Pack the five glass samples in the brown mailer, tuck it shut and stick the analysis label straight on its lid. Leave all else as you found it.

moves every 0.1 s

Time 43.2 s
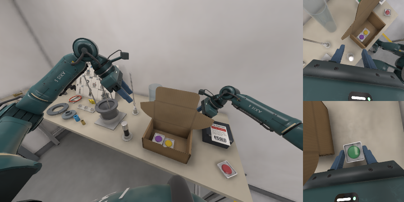C537 R562608353453587515532502595054e611560273 L479561341550586508515500401053e398557305 E513537

R533482474500501498500
R526490460500502498500
R517496453501501499500
R509500450501501499500e527493454
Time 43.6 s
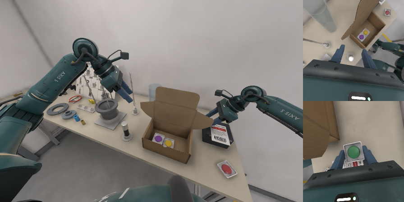C537 R575601338455588516534500594054e623557258 L479561341550586508515500401053e398557305 E513537

R503501449500502500500
R493500450
R482499453499501501500
R469496463499501502500
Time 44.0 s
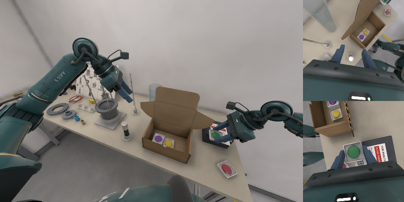C537 R573601316456588518536499593054e631553239 L479561341550586508515500401053e398557306 E513537

R458494474500501502500
R452493486
R449493497500500501500
R448495506
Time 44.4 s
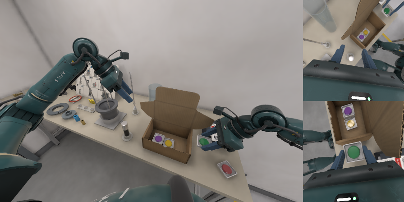C537 R552598309455587519537500593054e629555245 L479561341550586508515500401053e398557306 E513537

R450497513500500501500e480507544
R451499517
R452501520500499501500
R454502522
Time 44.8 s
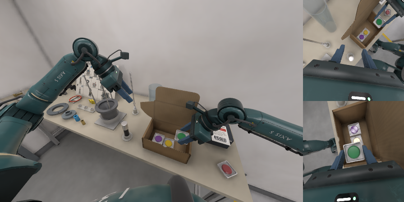C537 R530597316454587518537500593054e618559265 L479561341550586508515500401053e398557306 E513537

R457502523
R462502522
R469502520
R478501515
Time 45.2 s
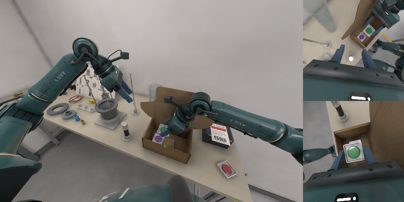C537 R513598326454587518536500593054e603561280 L479561341550586508515500401053e398557305 E513537

R487500509
R495500504
R499500501
hold
hold
